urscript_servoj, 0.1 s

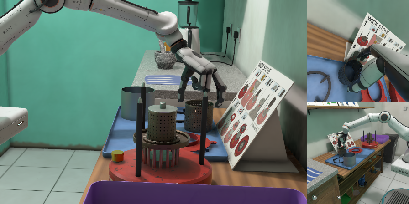R joints -22 43 65 -43 51 38, 821 239 117, 0 0 -100, 97 -23 0, 120, tips 21 -4 177, 34 137 179, 9 137 178, -14 57 94, -30 55 85. Torso joints 446. Camera 901 -1369 492, -15 96 -24, 99 16 3
servoj([-0.3764, 0.7493, 1.1338, -0.7471, 0.8978, 0.6555])
rq_move(31)
set_thumb([0.021, -0.004, 0.177])
set_index([0.034, 0.137, 0.179])
set_middle([0.009, 0.137, 0.178])
set_ring([-0.014, 0.057, 0.094])
set_little([-0.030, 0.055, 0.085])
set_torso([0.446])

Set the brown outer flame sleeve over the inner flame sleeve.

servoj([-0.3762, 0.7587, 1.1542, -0.7539, 0.8651, 0.6884])
set_index([0.034, 0.138, 0.179])
set_ring([-0.014, 0.057, 0.093])
set_little([-0.031, 0.056, 0.084])
